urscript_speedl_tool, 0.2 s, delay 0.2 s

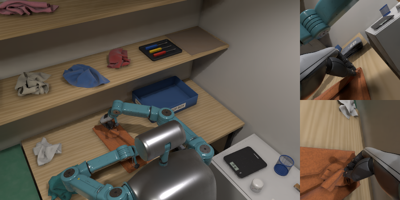R -205 1258 1191, 22 96 17, -96 18 19, 0, tips 16 37 125, 21 49 125, 4 45 124. L 42 1275 993, 29 93 22, -66 36 -66, 0, tips 14 -40 126, 21 -51 126, 4 -49 125. Base. Camera 1311, 3 65 76, 100 -4 0

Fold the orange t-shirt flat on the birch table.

speedl(in_tool([0.005, 0.003, 0.012, 0.01, -0.01, -0.02]), a=5) # right
rq_move(254) # right
set_thumb([0.000, 0.000, 0.000]) # right
set_index([0.000, 0.000, 0.000]) # right
set_middle([0.000, 0.000, 0.000]) # right
speedl(in_tool([-0.002, 0.002, 0.003, 0.02, 0.00, 0.00]), a=5) # left
rq_move(255) # left
set_thumb([0.000, 0.000, 0.000]) # left
set_index([0.000, 0.000, 0.000]) # left
set_middle([0.000, 0.000, 0.000]) # left
set_base([0.000, 0.000, 0.00])
